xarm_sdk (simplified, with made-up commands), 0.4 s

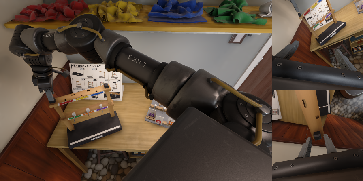R 695 -71 357, 8 19 -98, -92 38 0, 37. L 342 139 267, 75 -59 -30, -59 -41 -69, 110. Base. Head -45 46. Camera 108 -56 827, 49 -49 -72, -71 -71 0
right.set_servo_cartesian([695.4, -71.3, 357.3, -179.8, 11.8, -112.3])
right.set_gripper_position(284)
left.set_servo_cartesian([342.1, 138.5, 267.5, -113.4, -40.8, -112.2])
left.set_gripper_position(850)
base.move(0.0, 0.0, 0.0)
head.move(-45.1, 45.7)

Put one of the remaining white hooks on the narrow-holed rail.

right.set_servo_cartesian([634.0, -140.0, 402.6, -180.1, 9.6, -107.7])
left.set_servo_cartesian([341.5, 138.2, 267.6, -113.4, -40.8, -112.3])
base.move(0.3, 0.0, 0.0)
